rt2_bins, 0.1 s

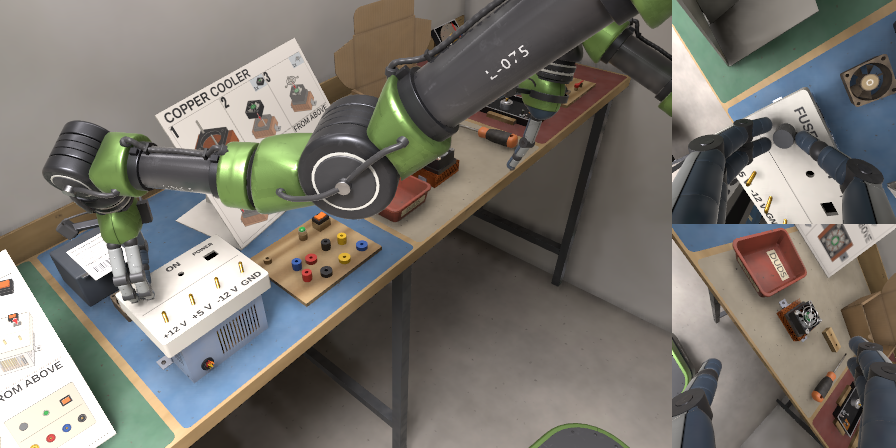R 491 -79 172, 57 14 -81, 80 -30 51, 126, tips 0 -75 146, 12 74 147, -12 74 147. L 559 623 137, -22 9 -97, 89 -39 -23, 24, tips 0 20 145, 12 -20 147, -12 -20 147. Base. Camera -107 679 703, 66 -41 -63, -57 -82 -7

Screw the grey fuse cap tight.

0 128 128 128 128 128 128 0 128 128 128 128 128 128 128 128 128 128 129 128 128 128 168 206 128 128 128 128 128 128 128 128 128 128 128 128
